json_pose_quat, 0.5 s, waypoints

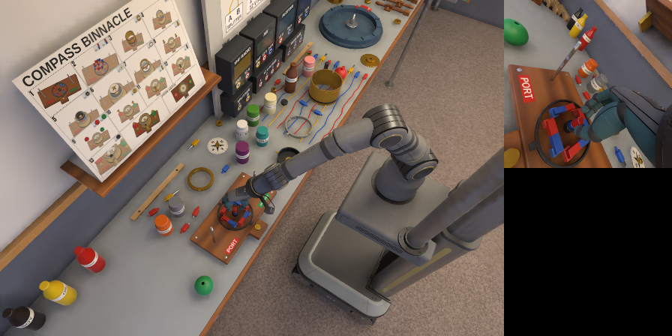R 459 361 76, 5 5 -100, 86 51 7, 24, tips 12 21 105, 20 58 105, 6 58 105. Base. Camera 165 735 1069, 28 -45 -85, -83 -55 1
{"arm": {"position": [0.459, 0.361, 0.076], "rotation": [0.010, 0.496, 0.868, 0.033], "gripper": 0.024, "thumb": [0.012, 0.021, 0.105], "index": [0.020, 0.058, 0.105], "middle": [0.006, 0.058, 0.105]}, "base": [0.000, 0.000, 0.000]}

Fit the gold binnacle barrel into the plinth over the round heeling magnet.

{"arm": {"position": [0.463, 0.303, 0.163], "rotation": [-0.004, 0.544, 0.839, -0.003], "thumb": [0.013, 0.021, 0.105], "middle": [0.006, 0.058, 0.106]}}
